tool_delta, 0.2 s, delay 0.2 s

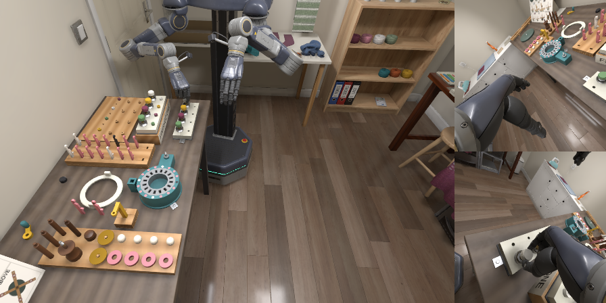R -206 706 1050, 0 100 0, 55 0 -84, 13, tips 14 27 124, 15 66 125, 7 44 65, -10 42 57, -22 41 52. L 6 531 831, 0 100 0, 27 0 96, 96, tips 15 12 123, 21 -106 124, 4 -106 125, -13 -107 122, -28 -104 102. Base. Camera 1629, 1 72 69, 100 -1 0

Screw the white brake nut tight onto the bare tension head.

R499501500500500513487t502510498i501492498m500501499r499501499l500501499 L500500500
